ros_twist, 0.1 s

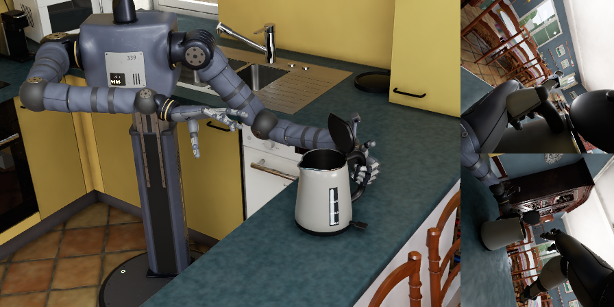R 465 328 243, 55 52 -65, -26 85 46, 96, tips 15 -12 123, 25 124 115, 4 153 102, -13 107 122, -28 104 102. L 458 699 147, 90 -41 12, -42 -90 9, 0, tips 95 -63 79, 19 -31 82, 6 -33 72, -8 -30 66, -10 -23 78. Camera 1983 594 1040, -87 -13 -48, -12 99 -6

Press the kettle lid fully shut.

right_twist: {linear: {x: 0.000, y: 0.000, z: 0.000}, angular: {x: 0.00, y: 0.00, z: 0.00}}
right_gripper: {position: 0.096}
right_thumb: {thumb_x: 0.000, thumb_y: 0.000, thumb_z: 0.000}
right_index: {index_x: 0.001, index_y: 0.012, index_z: -0.008}
right_middle: {middle_x: 0.000, middle_y: 0.000, middle_z: 0.000}
right_ring: {ring_x: 0.000, ring_y: 0.000, ring_z: 0.000}
right_little: {little_x: 0.000, little_y: 0.000, little_z: 0.000}
left_twist: {linear: {x: 0.000, y: 0.000, z: 0.000}, angular: {x: 0.00, y: 0.00, z: 0.00}}
left_gripper: {position: 0.000}
left_thumb: {thumb_x: 0.000, thumb_y: 0.000, thumb_z: 0.000}
left_index: {index_x: 0.000, index_y: 0.000, index_z: 0.000}
left_middle: {middle_x: 0.000, middle_y: 0.000, middle_z: 0.000}
left_ring: {ring_x: 0.000, ring_y: 0.000, ring_z: 0.000}
left_little: {little_x: 0.000, little_y: 0.000, little_z: 0.000}
